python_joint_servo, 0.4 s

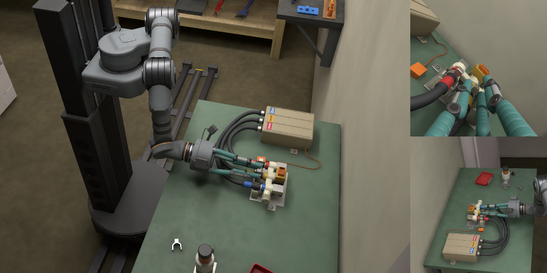R joints -40 113 81 90 74 100 -113, 578 -242 72, 100 1 -8, 8 2 100, 24. Torso joints 792. Camera 599 -1027 1035, -16 66 -73, 97 24 2
arm.servo_j([-0.698, 1.980, 1.417, 1.564, 1.296, 1.745, -1.970])
arm.gripper.move(0.024)
torso.move(0.792)

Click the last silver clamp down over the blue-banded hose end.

arm.servo_j([-0.708, 2.008, 1.379, 1.594, 1.273, 1.744, -1.972])
